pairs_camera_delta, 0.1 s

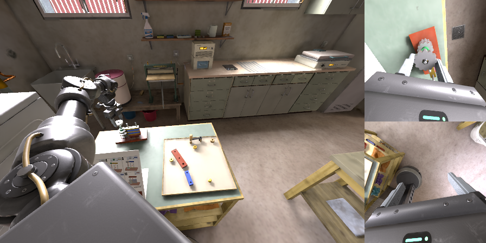R 613 272 206, 0 75 66, 82 38 -43, 110. L -438 5 866, 0 75 66, 32 -62 71, 52. Base. Head 35 41. Camera 1543, 0 -75 -66

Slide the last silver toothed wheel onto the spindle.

R: position x=+0 y=+0 z=+0 | L: position x=+0 y=+18 z=+15 rotation rx=+0.1 ry=+0.0 rz=+0.0 grip=-10 | base forward=+0 left=+0 turn_left=+0.0
